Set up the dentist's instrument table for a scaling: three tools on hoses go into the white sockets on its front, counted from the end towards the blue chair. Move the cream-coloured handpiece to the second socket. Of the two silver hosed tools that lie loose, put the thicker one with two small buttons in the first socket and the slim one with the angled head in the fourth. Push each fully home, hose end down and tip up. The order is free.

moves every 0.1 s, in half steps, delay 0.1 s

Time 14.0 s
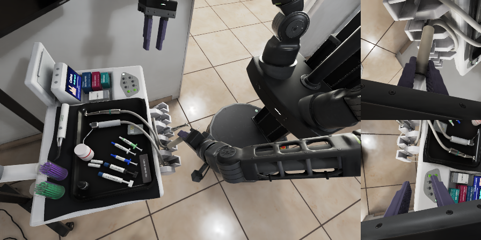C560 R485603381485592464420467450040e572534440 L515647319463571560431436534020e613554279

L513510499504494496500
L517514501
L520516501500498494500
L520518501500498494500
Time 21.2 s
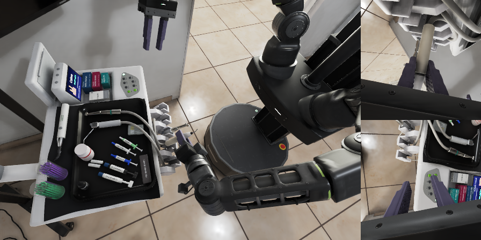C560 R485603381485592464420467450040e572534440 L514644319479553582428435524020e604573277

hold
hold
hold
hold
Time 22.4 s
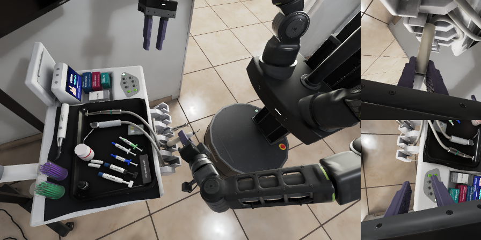C560 R485603381485592464420467450040e572534440 L516647320477553582431432524020e606571275

L504500504500500497500
hold
hold
L510508502
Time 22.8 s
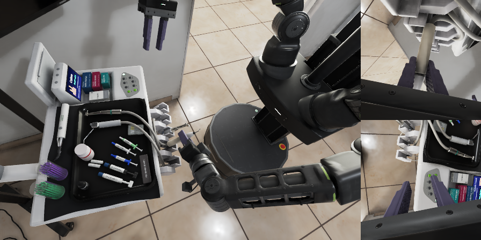C560 R485603381485592464420467450040e572534440 L516647320476553581431432525020e606571275

L517516504502502496500
L521518505
L520518504503502497500
hold
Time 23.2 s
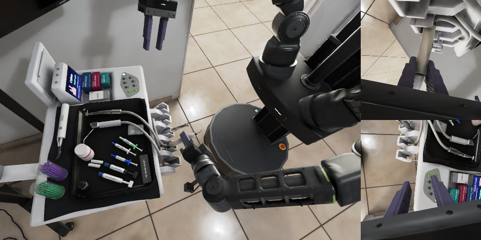C560 R485603381485592464420467450040e572534440 L518649320477553581431432525020e607571274

L507504505502502496500
hold
hold
hold
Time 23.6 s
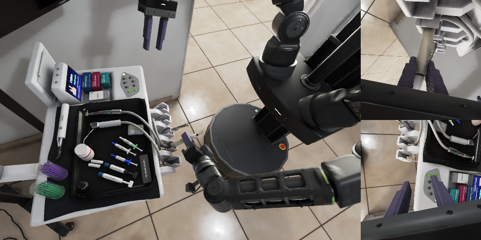C560 R485603381485592464420467450040e572534440 L520651320477553582431432524020e608572274

L499506501
L493512501501502499500
L490516501
L489516502501502499500
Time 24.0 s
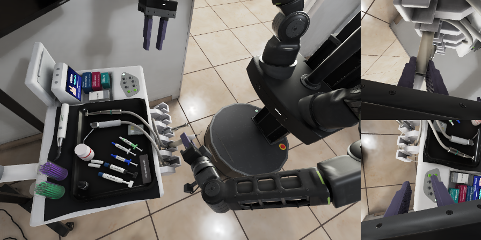C560 R485603381485592464420467450040e572534440 L518652320477552582431432524020e607574274

L484522501500502500500
L480526499500502500500
L483520499
L490514501
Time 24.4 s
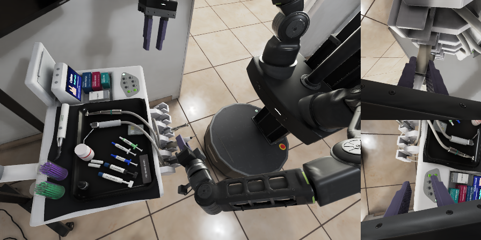C560 R485603381485592464420467450040e572534440 L514657319477552583432431525020e603580276

L493512501500500500500
L496510501
L496508501
hold
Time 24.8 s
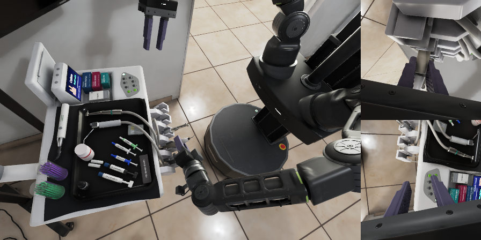C560 R485603381485592464420467450040e572534440 L513658319477551583433430524020e601583277

hold
hold
hold
L496510501499500499514
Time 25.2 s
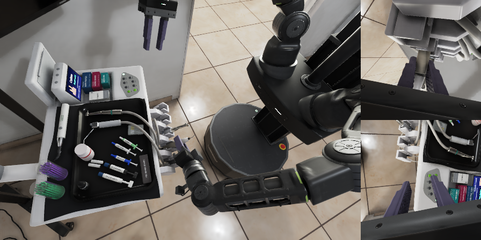C560 R485603381485592464420467450040e572534440 L513658319477551583433430524020e601583277

hold
hold
hold
L504494499
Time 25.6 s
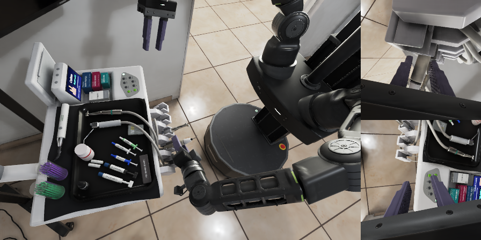C560 R484603381485592464420467450040e572535440 L512659319478552583432431525034e600584278

L509484481
L511472462
L513458450497500503500
L515446445491502505500
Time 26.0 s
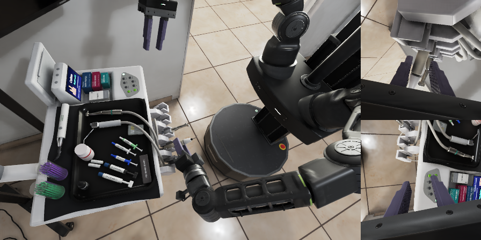C560 R485603381485592464420467450040e572534440 L513655314477552582432431525034e602582276

L513436458483502511500
L507430475474502516500
L502430485471504516500e532422506
L498434489470504517500
